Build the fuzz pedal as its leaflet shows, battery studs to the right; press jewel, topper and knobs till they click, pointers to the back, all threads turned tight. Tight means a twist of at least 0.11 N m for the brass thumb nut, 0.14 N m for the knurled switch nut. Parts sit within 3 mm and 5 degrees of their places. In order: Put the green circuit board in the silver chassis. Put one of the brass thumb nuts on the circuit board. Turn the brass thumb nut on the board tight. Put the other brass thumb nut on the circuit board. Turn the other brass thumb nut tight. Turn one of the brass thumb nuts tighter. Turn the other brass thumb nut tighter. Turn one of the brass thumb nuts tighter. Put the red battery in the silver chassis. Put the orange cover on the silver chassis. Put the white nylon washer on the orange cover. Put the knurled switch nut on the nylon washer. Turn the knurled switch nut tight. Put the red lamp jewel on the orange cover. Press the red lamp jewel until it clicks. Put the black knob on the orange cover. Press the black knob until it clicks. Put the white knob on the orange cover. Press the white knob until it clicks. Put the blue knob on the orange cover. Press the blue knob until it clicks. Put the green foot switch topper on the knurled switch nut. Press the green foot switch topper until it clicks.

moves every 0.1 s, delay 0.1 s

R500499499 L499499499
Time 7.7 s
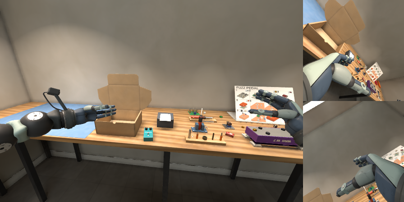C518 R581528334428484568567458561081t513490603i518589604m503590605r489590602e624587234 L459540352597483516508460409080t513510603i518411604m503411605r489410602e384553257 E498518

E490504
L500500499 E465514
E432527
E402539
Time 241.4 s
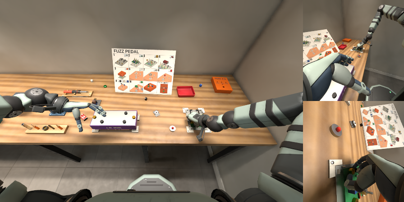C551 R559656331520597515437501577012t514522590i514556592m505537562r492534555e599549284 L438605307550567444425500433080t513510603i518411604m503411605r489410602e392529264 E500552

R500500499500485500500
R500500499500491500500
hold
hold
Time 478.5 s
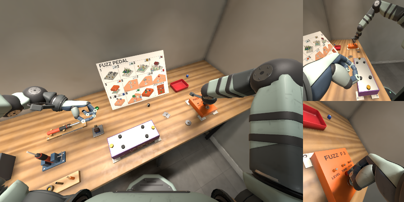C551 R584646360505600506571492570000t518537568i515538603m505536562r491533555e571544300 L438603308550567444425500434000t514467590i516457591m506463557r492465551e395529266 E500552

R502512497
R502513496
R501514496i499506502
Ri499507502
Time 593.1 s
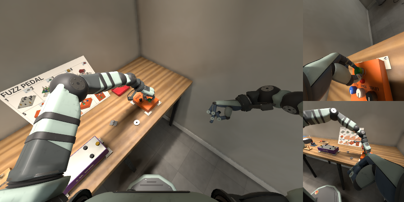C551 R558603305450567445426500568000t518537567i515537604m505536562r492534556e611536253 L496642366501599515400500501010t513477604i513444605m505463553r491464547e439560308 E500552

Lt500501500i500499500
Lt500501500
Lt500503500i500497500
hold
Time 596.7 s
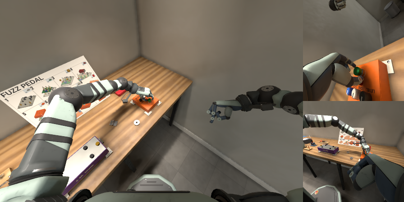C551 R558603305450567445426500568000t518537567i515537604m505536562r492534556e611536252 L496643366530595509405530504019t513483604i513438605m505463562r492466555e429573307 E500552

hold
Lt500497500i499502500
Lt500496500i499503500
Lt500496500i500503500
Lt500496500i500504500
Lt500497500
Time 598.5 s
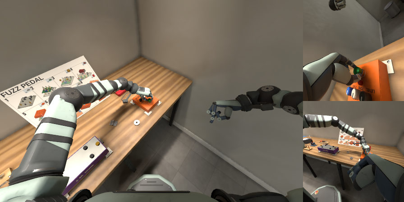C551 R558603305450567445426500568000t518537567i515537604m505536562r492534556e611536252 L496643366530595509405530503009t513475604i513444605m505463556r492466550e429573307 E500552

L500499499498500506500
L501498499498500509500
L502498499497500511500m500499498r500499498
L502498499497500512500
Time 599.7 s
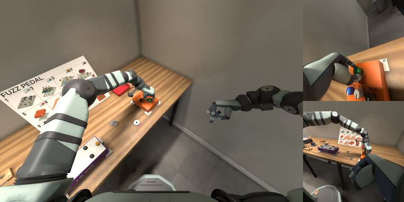C551 R558603305450567445426500568000t518537567i515537604m505536562r492534556e611536252 L496643366499600502400499502009t513475604i513444605m505462553r492465547e443566308 E500552

L499500498
L499501498
hold
L499502499
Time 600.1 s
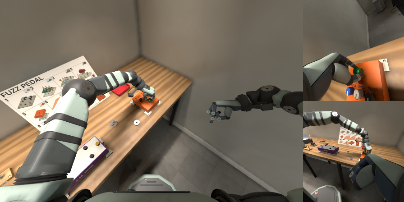C551 R558603305450567445426500568000t518537567i515537604m505536562r492534556e611536253 L496643366499600502400499502009t513475604i513444605m505462553r492465547e443566309 E500552

hold
L499502498
hold
hold
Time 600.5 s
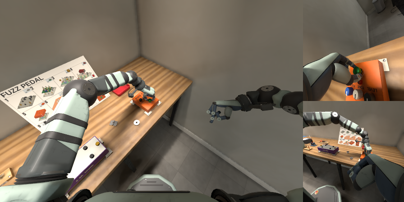C551 R558603305450567445426500568000t518537567i515537604m505536562r492534556e611536252 L497644366499600502400499502010t513476604i512443605m505462553r491464547e443566309 E500552

Lt501493498i501508498r500499500
Lt500497499i500504499
Lt500501500i500499500r500501500
L498500499r500501500
Lt500501500
Lt500501500i500499500
Lt500503500i500498500
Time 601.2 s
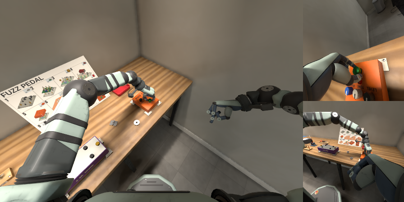C551 R558603305450567445426500568000t518537567i515537604m505536562r492534556e611536252 L496644366499600502400499502012t513476604i513441605m505462553r492465547e443567309 E500552

Lt500503500i500497500
hold
Lt500503500i500499500m500501503r500501503
Lt500503500m500501506r500501504
Lm500501506r500501505
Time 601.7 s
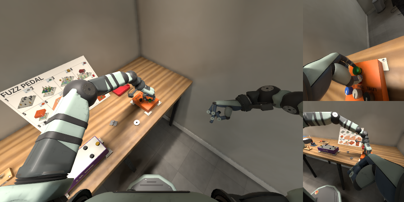C551 R558603305450567445426500568000t518537567i515537604m505536562r492534556e611536252 L496644366499600502400499502017t513480604i513438605m505463555r492466549e443567309 E500552

Lt500502500m500500505r500501505
Lt500502501m500500504r500500504
hold
L499498498
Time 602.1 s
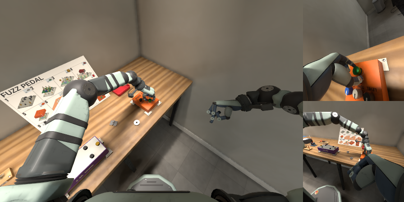C551 R558603305450567445426500568000t518537567i515537604m505536562r492534556e611536252 L496644366499600502400499502019t512483605i513438605m505464562r492466555e443567309 E500552

L499496498
L499491499
L499487499
L498488499499500498500
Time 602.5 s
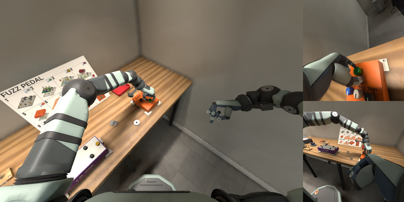C551 R558603305450567445426500568000t518537567i515537604m505536562r492534556e611536252 L496642366499600502400499502020t512483605i513438605m505464562r492466555e443564308 E500552

L497492500498500495500
L497495501499500494500
L497498500499500495500
hold
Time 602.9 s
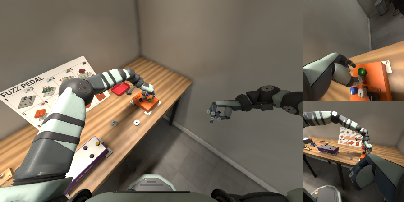C551 R558603305450567445426500568000t518537567i515537604m505536562r492534556e611536252 L496639367506600500400506502020t512483605i513438605m505464562r492466555e440566308 E500552

L499499499
hold
hold
hold
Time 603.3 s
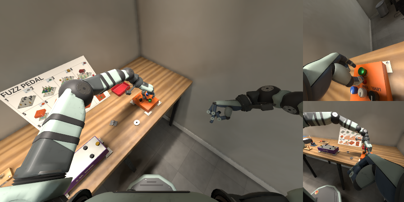C551 R558603305450567445426500568000t518537567i515537604m505536562r492534556e611536252 L496639367507600499400507502020t512483605i513438605m505464562r492466555e440567308 E500552

Lt508496500i500494500m500500503r500500501
Lt530482496i500480499m499495521r500501511
Lt542464484i503457489m498463542r498486536
Lt535451470i508453480m498419527r495445542
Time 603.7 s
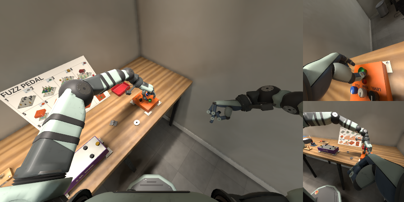C551 R558603305450567445426500568000t518537567i515537604m505536562r492534556e611536252 L496639367507600499400507502018t542468601i513416604m504457588r491467571e440567308 E500552

Lt507447462i507467481m500416500r494419518
Lt491461470i507485488m501445480r496428489
Lt492483486i504493493m501488492r499469487
Lt495496498i500502503r500492493
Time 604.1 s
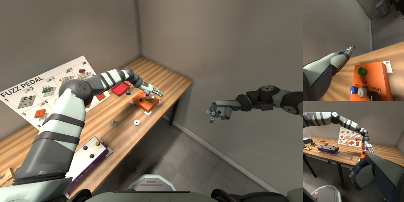C551 R558603305450567445426500568000t518537567i515537604m505536562r492534556e611536252 L496639367507600499400507502024t552415563i522382584m504375590r485384587e440567308 E500552

Lt497509508i493525518m499526514r501512508
Lt491521511i492554524m500567506r503550512
Lt482532508i495563516m501577477r505577488
Lt473538496i499549503m502556461r505564461
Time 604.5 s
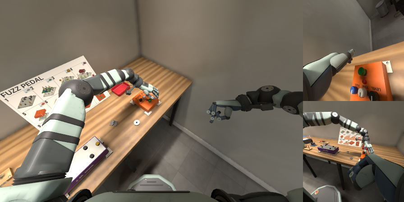C551 R558603305450567445426500568000t518537567i515537604m505536562r492534556e611536252 L496639367507600499400507502000t540434575i514430608m504443597r489436598e440567308 E500552

Lt478527493i500526498m501521468r503530459
Li500509498m501504487
Lt495506498i500503499m500501495r500500493
Lt498503499i500504499m500500496r500500497
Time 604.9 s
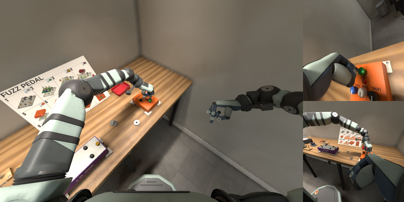C551 R558603305450567445426500568000t518537567i515537604m505536562r492534556e611536252 L496639367507600499400507502000t519461568i514456606m505463565r492466557e440567308 E500552

L500501498i500504499
L500503497501500500500
hold
L499500498
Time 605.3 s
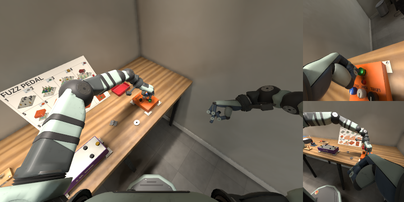C551 R558603305450567445426500568000t518537567i515537604m505536562r492534556e611536252 L496640367507600500400507502000t518462568i514460605m505463562r492466556e440567308 E500552

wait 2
L499500499
L499500500
L499501499
L500502498
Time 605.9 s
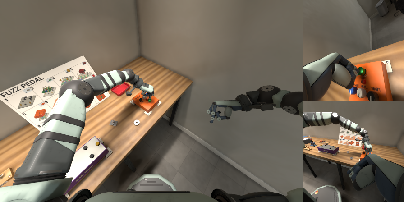C551 R558603305450567445426500568000t518537567i515537604m505536562r492534556e611536252 L496640367507600500400507502000t518462568i514460605m505463562r492466556e440567308 E500552

L499503499
L499503499
L498505499
L498508498
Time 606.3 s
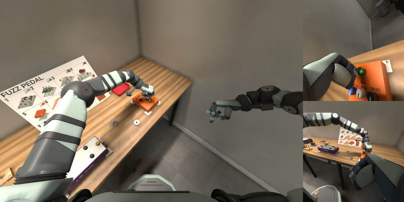C551 R558603305450567445426500568000t518537567i515537604m505536562r492534556e611536253 L497641367507600500400507502000t518463568i515460604m505463562r492466556e441568309 E500552

L498511498
L497514498
L497514498
Li500497501
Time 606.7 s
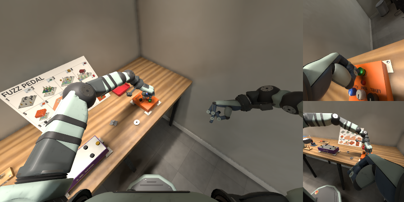C551 R558603306450567445426500568000t518537567i515537604m505536562r492534556e611536254 L497642368508600501400508503000t518463567i515462604m505463562r492466556e441570310 E500552

Li499496501
hold
L496512498i499495502
L495504498
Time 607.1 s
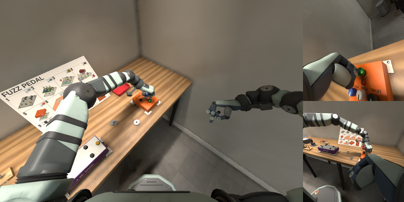C551 R558603306450567445426500568000t518537567i515537604m505536562r492534556e611536254 L497641368508600501400508502000t518463567i515462604m505463562r492466556e441570310 E500552

L496494498
L498482498
L499472498i500501500
L499475497
